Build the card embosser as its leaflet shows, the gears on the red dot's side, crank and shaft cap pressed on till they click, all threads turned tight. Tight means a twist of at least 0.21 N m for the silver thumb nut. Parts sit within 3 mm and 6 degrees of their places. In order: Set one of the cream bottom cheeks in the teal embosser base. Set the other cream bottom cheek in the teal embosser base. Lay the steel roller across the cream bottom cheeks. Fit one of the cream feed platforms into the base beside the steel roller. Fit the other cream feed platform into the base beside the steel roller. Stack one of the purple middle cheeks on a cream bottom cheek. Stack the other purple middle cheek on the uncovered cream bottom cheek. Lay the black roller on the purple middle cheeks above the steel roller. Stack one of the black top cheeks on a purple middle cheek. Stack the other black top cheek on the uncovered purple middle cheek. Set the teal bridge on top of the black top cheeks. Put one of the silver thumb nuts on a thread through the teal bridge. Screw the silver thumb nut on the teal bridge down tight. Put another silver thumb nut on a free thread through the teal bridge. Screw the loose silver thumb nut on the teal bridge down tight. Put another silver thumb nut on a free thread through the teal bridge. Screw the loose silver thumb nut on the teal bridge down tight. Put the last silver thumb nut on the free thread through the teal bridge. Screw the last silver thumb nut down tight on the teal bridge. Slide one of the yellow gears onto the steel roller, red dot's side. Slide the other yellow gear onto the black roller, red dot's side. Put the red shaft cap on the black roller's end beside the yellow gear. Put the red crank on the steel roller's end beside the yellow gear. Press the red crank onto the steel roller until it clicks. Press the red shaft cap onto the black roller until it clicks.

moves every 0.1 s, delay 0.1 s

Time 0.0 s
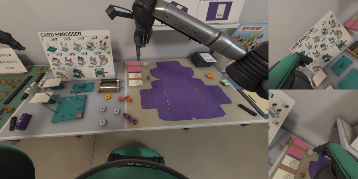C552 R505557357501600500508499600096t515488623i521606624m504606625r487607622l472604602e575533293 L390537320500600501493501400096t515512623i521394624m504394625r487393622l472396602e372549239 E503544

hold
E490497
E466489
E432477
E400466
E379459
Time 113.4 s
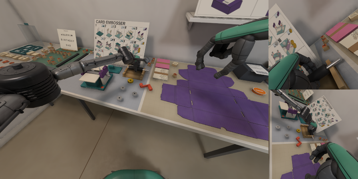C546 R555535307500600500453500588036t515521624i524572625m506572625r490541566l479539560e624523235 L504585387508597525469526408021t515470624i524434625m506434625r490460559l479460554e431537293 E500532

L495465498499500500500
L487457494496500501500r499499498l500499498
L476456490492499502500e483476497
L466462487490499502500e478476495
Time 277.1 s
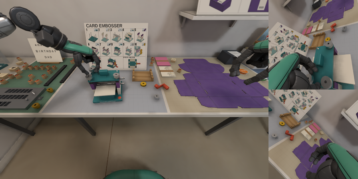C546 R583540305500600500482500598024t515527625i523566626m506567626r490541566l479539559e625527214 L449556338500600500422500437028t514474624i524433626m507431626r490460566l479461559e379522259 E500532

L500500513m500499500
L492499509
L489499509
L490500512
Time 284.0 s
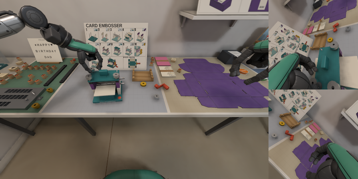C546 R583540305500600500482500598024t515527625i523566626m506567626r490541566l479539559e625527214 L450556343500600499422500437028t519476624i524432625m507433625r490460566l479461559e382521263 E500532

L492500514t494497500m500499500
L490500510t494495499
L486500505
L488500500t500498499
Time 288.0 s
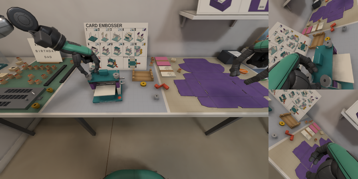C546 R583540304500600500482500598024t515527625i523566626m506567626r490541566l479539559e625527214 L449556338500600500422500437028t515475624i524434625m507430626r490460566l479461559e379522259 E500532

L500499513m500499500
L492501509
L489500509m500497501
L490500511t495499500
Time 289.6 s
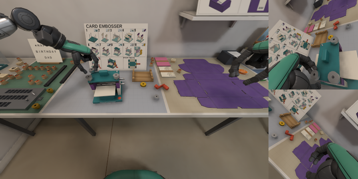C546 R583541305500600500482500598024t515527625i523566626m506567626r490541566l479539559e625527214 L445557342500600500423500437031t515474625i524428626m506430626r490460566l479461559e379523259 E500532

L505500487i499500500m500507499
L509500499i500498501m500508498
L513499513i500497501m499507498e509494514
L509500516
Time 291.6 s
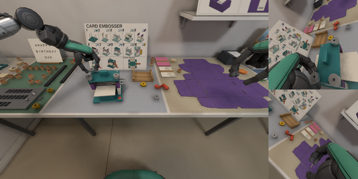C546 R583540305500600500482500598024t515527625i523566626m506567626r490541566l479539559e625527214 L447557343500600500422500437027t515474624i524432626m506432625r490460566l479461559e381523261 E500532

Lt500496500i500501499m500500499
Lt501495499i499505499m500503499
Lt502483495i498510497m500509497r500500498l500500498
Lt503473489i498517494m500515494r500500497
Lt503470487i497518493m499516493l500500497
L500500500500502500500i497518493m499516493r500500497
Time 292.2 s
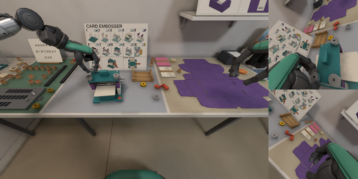C546 R583540305500600500482500598024t515527625i523566626m506567626r490541566l479539559e625527214 L447557343500600500422500437019t515470624i524436626m506435625r490460564l479460558e381523261 E500532

L500500500500512500500t504470488r500500497l501499498
L500500500500523500500r500500497l501499498
L500500500500529500500r500500497l500499498e509501513
L500500499500531500500
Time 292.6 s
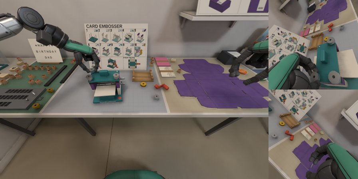C546 R583540305500600500482500598024t515527625i523566626m506567626r490541566l479539559e625527214 L447557343500600500416500446018t516469624i524437625m505436625r490460561l479460555e382524264 E500532

L500500499500531500500t500471488r500499497l500500498
L500500499500531500500
L501500499500531500500m501514494l500499498
L501500499500531500500r499499498e521499520
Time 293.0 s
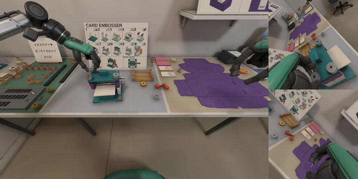C546 R583540304500600500482500598024t515527625i523566626m506567626r490541566l479539559e625527214 L447557343500600500401500486017t518469624i524437625m505437625r490459558l479459553e388524270 E500532

L501500498500531500500
L500500498500531500500t498470487i497517494r499499499
L500500498500531500500
L500500500500530500500
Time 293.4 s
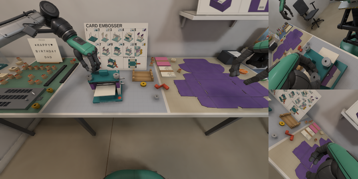C546 R583540305500600500482500598024t515527625i523566626m506567626r490541566l479539559e625527214 L447557343500600500406500535017t519469624i524439625m506437625r490458556l478458551e397524279 E500532

L501500500500523500500
L501500500500516500500t495471487r500499499e515495508
L500500499500512500500
L500500499500511501500t492471488i498515495m500512495
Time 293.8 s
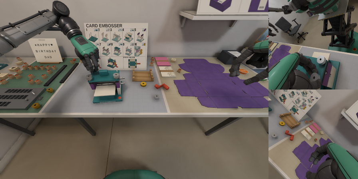C546 R583540305500600500482500598024t515527625i523566626m506567626r490541566l479539559e625527214 L447557343501600500423501563016t521469624i523439625m506438625r490458556l478458551e406523285 E500532

L501500500500510501500
L501500500500510500500t491471488
hold
Lt490470487
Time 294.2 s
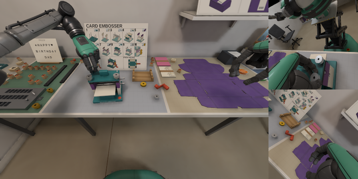C546 R583540305500600500482500598024t515527625i523566626m506567626r490541566l479539559e625527214 L447557343500600500431500573016t521469624i523439625m506438625r490457556l478458551e410522287 E500532

L501500499500501501500
hold
L501500500500502500500t489470487i498514495
L501500500501510500500e508489502
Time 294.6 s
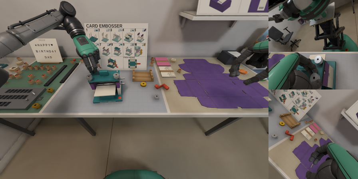C546 R583540305500600500482500598024t515527625i523566626m506567626r490541566l479539559e626527214 L447557343500600499434500575016t520469624i523439625m506438625r490457556l478458551e411522287 E500532

L502500500501517500500t488470487e515477503
L502500500501513500500
Lt488471487i498510496m500514494
L502500501500502500500
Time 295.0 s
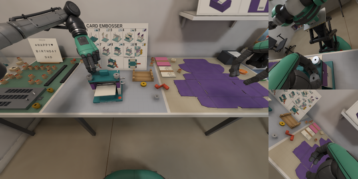C546 R583540305500600500482500598024t515527625i523566626m506567626r490541566l479539559e626527214 L447557343500600500446500584015t520469624i524441625m506437625r490457556l478458551e415517288 E500532

hold
hold
L501500500500500500500
hold
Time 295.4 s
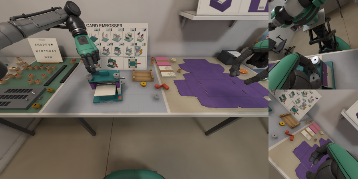C546 R583540305500600500482500598024t515527625i523566626m506567626r490541566l479539559e626527214 L447557343500600499447501585015t520469624i524441625m506437625r490457556l478458551e415517288 E500532

Lt487471486i499510496
hold
Lt489475489i499508497m500513494
Lt495490497i499502499m500506498
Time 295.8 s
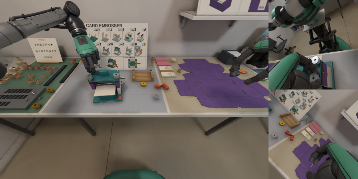C546 R583540305500600500482500598024t515527625i523566626m506567626r490541566l479539559e626527214 L446557343501600499447501585014t519468624i525442624m506436625r490457556l478458551e415517288 E500532

Lt501501500i499499500m500501500
Lt501502500i499498500m500499500
Li499497501
Lt498502500m500498500
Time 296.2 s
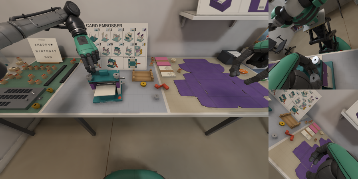C546 R583540305500600500482500598024t515527625i523566626m506567626r490541566l479539559e626527214 L446557343501600499447501585018t521471624i524440624m506435626r490457556l478458551e415517288 E500532

Lt498504500i500495500m500496500r500500501
Lt496506500i500491500m500494500r500501502l500500503
Lt494506501i500490500m500496500r500502506l501502505
Lt496503500i500495500r500501504l500501503
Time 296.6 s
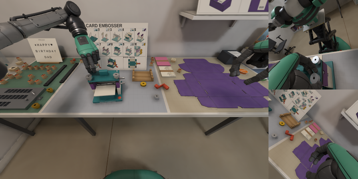C546 R583540305500600500482500598024t515527625i523566626m506567626r490541566l479539559e625527214 L447557343501600499448501585027t519475624i524435625m506431626r490458557l478458552e415517288 E500532

Lt498500500i500499500l501502505
Lr500502503
Lr500502504
Ll500500502
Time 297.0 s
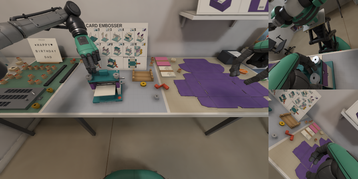C546 R583540305500600500482500598024t515527625i523566626m506567626r490541566l479539559e625527214 L447557343500600499447501585033t515477624i524429625m506429626r490459562l479461558e415517288 E500532

Lr500500502
hold
L501499501r500499501
L501498502501500501500r500499501e504494501
Le503492500
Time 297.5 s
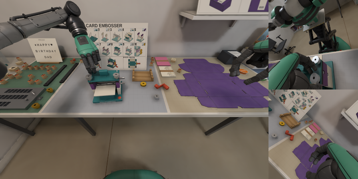C546 R583540305500600500482500598024t515527625i523566626m506567626r490541566l479539559e625527214 L447557343500600499447501585033t515477624i524429625m506429626r490460565l478461560e415517288 E500532

L501498500
hold
hold
L500501500
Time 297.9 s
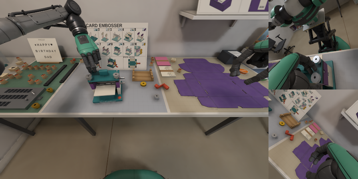C546 R583540304500600500482500598024t515527625i523566626m506567626r490541566l479539559e625527214 L447556343499600500447500585033t515477624i524429625m506429626r490460566l478461560e416514288 E500532

L500502500500497499500
L500502500500479500500
L499501500500460500500
L498499500500449500500e453497473
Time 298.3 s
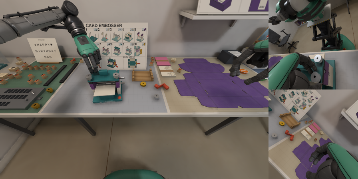C546 R583540304500600500482500598024t515527625i523566626m506567626r490541566l479539559e625527214 L447557343500600500438500579033t515477624i524429625m506429626r490460566l478461560e413515287 E500532

L499498500500447500500
L501499499500447500500m500499500e456495463
L501499499500446500500
Re500500499 L500499500500446500500e467493461
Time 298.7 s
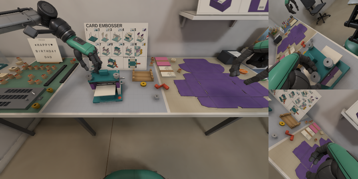C546 R583540305500600500482500598024t515527625i523566626m506567626r490541566l479539559e625527214 L447557344499600500400499508033t515477624i524429625m506430625r490460566l478461560e394514275 E500532

L499500500501447500500
L499500500501449500500
L500499500501452500500e488488476
L501499500501467499500
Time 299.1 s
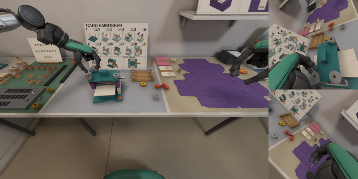C546 R583540304500600500482500598024t515527625i523566626m506567626r490541566l479539559e626527214 L447557344499600499421499438033t515477624i524429625m506429625r490460566l478461560e383511261 E500532

L501498500501485499500
hold
hold
hold
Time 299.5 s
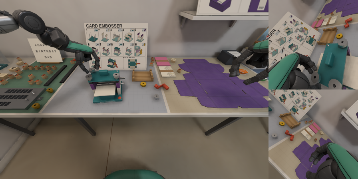C546 R583540305500600500482500598024t515527625i523566626m506567626r490541566l479539559e625527214 L447557344500600500436501423033t515477624i524429625m506429625r490460566l478461560e382508257 E500532

hold
L500500499
hold
L499500499
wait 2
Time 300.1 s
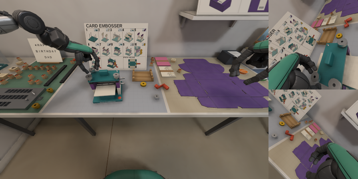C546 R583540305500600500482500598024t515527625i523566626m506567626r490541566l479539559e625527214 L447557343500600500436500423033t515477624i524429625m506429625r490460566l478461560e381509257 E500532

hold
L501500499
L501500498
hold
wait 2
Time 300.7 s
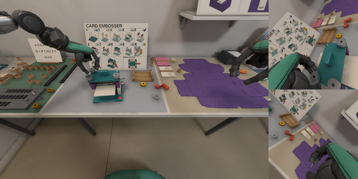C546 R583540305500600500482500598024t515527625i523566626m506567626r490541566l479539559e625527214 L447557343500600500436500423033t515477624i524429625m506429625r490460566l478461560e381509257 E500532

L501500500t500496500i500504500m500505500
hold
Lt500496500i500504500m500505500
L500500500t500497500i500504500m500505500
Lt500497500i500504500m500503500
Lt500497500i500504500m500500499
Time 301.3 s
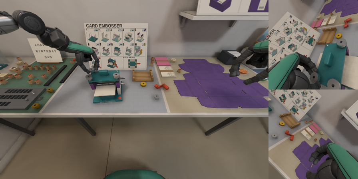C546 R583540305500600500482500598024t515527625i523566626m506567626r490541566l479539559e625527214 L447557343500600500436501423023t515473624i524435625m506435626r490460566l478461560e381509257 E500532

Lt500502500i500505500
L500500500499502501500t500496499i500502499m500504498
L500500500500512501500t501484496i499507498m500510497r500500498l501500498
L500500500500523500500t502476493i498510496m500513496r500500497
L499499499500530499500l501500497e505506511
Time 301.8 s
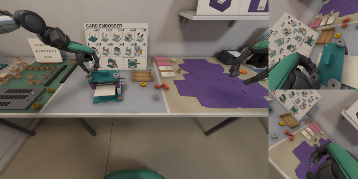C546 R583540305500600500482500598024t515527625i523566626m506567626r490541566l479539559e625527214 L447557343499600500431499427020t516472624i524438625m506436625r490460566l479461559e382509258 E500532

L500499499500531499500t499478493i498511497r500500497
L501500499500531500500t497476491i498514495m499513495r500500497l501500497
L501499499500531500500t494473489i498516494m499513494
L501499498500532500500t493471487i497518493m500514493r500500497l500500498
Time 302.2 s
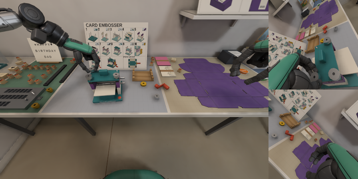C546 R583540304500600500482500598024t515527625i523566626m506567626r490541566l479539559e625526213 L447557343500600500408500462017t523469624i524437625m506438625r490460562l479461556e385511263 E500532

L500499499500532499500t491472488i497515495l500500498e517502521
L500499499500532499500t489472488r500499497l500500498
L501499499500531500500l500499498
L501499499500531500500t486473488
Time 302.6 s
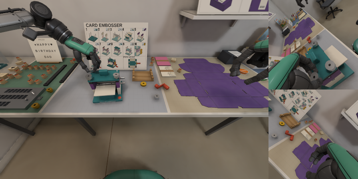C546 R583540304500600500482500598024t515527625i523566626m506567626r490541566l479539559e625526213 L447557343500600500400500505014t525468623i524438625m505439625r490460559l479460553e391513271 E500532

L500499501501531500500e526500522
L500499503501531500500t495474489r500499499l500499499
L500499504501531500500t495476489i499510496m499516493
L501500504500531500500m499516494l500499499
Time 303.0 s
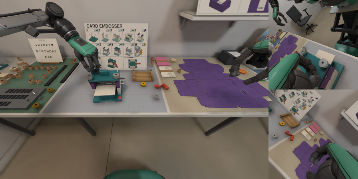C546 R583540305500600500482500598024t515527625i523566626m506567626r490541566l479539559e626527214 L447557342500600500409500542002t524460621i522447623m506439624r490459557l479460552e401514280 E500532

L501500503501529501500i499508497r499499499
L501499502501518501500t494483492i498508497m500515494
L500499502501507501500i498510496r499499499
Lt493483492m499513494
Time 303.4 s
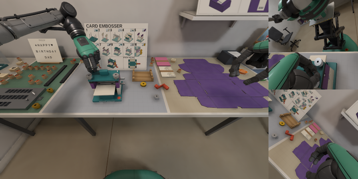C546 R583540305500600500482500598024t515527625i523566626m506567626r490541566l479539559e625527214 L447557343501600500436500577000t526454619i523446624m506444624r490458556l478458551e411516286 E500532

Li497514495m499513494r500499500
Lt494484492
L500500500500500500500t494484492i497515494
Lt494483492m500512493
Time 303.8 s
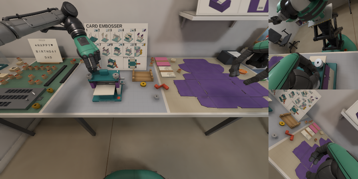C546 R583540305500600500482500598024t515527625i523566626m506567626r490541566l479539559e625527214 L448557343500600500437500578000t525452619i522444625m505447624r490457556l478458551e411516287 E500532

Li498516494m500511494
Li498517493
Lt497483491m498510495
Li497518492
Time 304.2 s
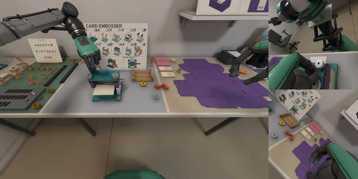C546 R583540305500600500482500598024t515527625i523566626m506567626r490541566l479539559e625527214 L448557342501600499438501578000t522450620i523443626m508451623r490457556l478458551e411516286 E500532

Lt497484492i495517493
Lt496497498i498507497m498501498r500501502l500501501
Lt495517503i502494500m499486502r500502506l501502505
Lt494528504i501486500m500479502r500504507l501503506
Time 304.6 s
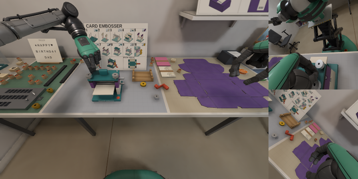C546 R583540305500600500482500598024t515527625i523566626m506567626r490541566l479539559e625527214 L448557342501600499438501578000t520450619i522443626m508452623r490457556l478458551e411516287 E500532

Lt495528505i501486501m500479503r500501507l501501506
Lt494531505i501487501m500489501
Lt494533506i501485502r500500502l500500502
L496501503t492536505i501484501r500500501
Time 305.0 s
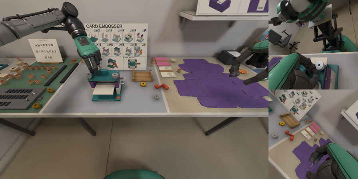C546 R583540305500600500482500598024t515527625i523566626m506567626r490541566l479539559e625527214 L448557342501600499438501578007t520457619i523439624m507430625r490460565l479461558e411516287 E500532

Lt492537505r500500501l500500501
Lt492537504i500498500
Lt492535503i500504500
Lt492533502i500505500
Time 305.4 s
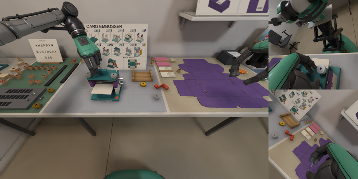C546 R583540305500600500482500598024t515527625i523566626m506567626r490541566l479539559e625527214 L448557342501600499438501579025t518467622i524424625m507430625r490460566l478461559e411516287 E500532

Lt492532501i500504500
Lt492531500i500502500
Lt492530500
Lt492529499
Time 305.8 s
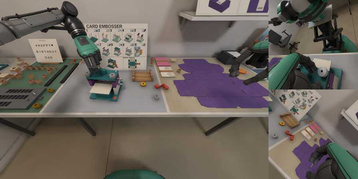C546 R583540305500600500482500598024t515527625i523566626m506567626r490541566l479539559e625527214 L448557342501600499438501578030t517474624i524429626m507430625r490460566l478461560e411516287 E500532

Lt492528499
Lt492526499
Lt492524499
Lt492522499
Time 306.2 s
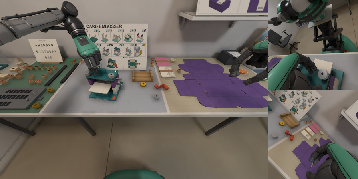C546 R583540305500600500482500598024t515527625i523566626m506567626r490541566l479539559e625527214 L448557342501600499438501578036t515481625i524429626m507430625r490460566l478461560e411516287 E500532

Lt492519498
Lt493515498
Lt495502499
Lt496495500
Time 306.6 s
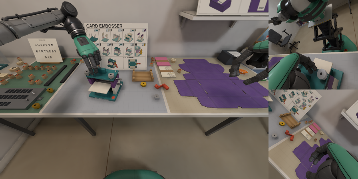C546 R583540305500600500482500598024t515527625i523566626m506567626r490541566l479539559e626527214 L448557342501600500437501578052t512497625i524429626m507430625r490460566l478461560e411516286 E500532

Lt498490500
Lt499486500
Lt499483500
Lt499484499
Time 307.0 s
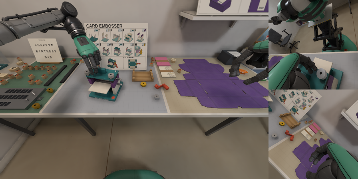C546 R583540305500600500482500598024t515527625i523566626m506567626r490541566l479539559e626527214 L447557342501600500437501578048t512492624i524429626m507430625r490460566l478461560e411516286 E500532

Lt499486499
Lt499489499
L500497500t500493499
L499492499500499501500t502500500
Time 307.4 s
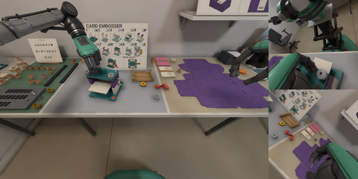C546 R583540305500600500482500598024t515527625i523566626m506567626r490541566l479539559e625527214 L448557342501600500437500578031t512475624i524429626m507430625r490460566l478461560e411516286 E500532

L499487499500497501500t503503501
L499486501500492500500t502504501
L499489503500487500500
L499494504500483500500
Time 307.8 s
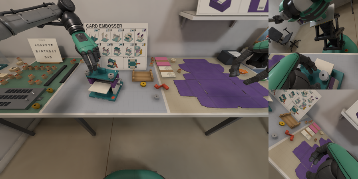C546 R583540305500600500482500598024t515527625i523566626m506567626r490541566l479539559e625527214 L447553342500600500433500574031t515476624i524429626m507430625r490460566l478461560e411514286 E500532

L499498505500481500500
L499500505500481500500e487497491
L499500505500481500500
L499500504500480501500
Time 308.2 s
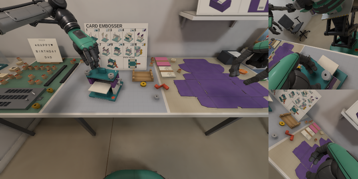C546 R583540305500600500482500598024t515527625i523566626m506567626r490541566l479539559e625527214 L447552344500600500416500555032t515476624i524429626m507430625r490460566l478461560e406514283 E500532

L499500504500480500500
L498499505500480500500
L498499505500481500500
L499500505500481500500
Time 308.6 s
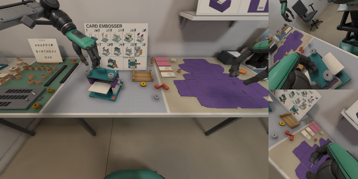C546 R583540305500600500482500598024t515527625i523566626m506567626r490541566l479539559e625527214 L447552347499600499404500529032t515476624i524429626m507430625r490460566l478461560e400514280 E500532

L499500504500481500500e487497488
L499499504501480500500e487496489
L499499504501480500500e487495487
L499500505500480501500
